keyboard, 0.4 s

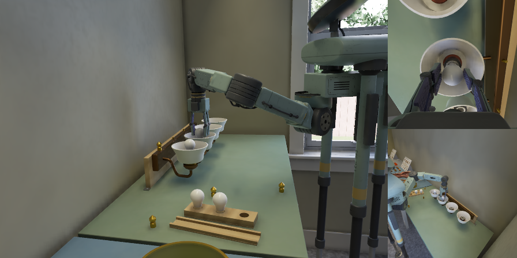R 13 289 1285, 0 100 0, -91 0 41, 50. Base. Camera 454, -1 21 98, 100 5 0

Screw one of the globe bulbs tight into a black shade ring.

> w1 q48
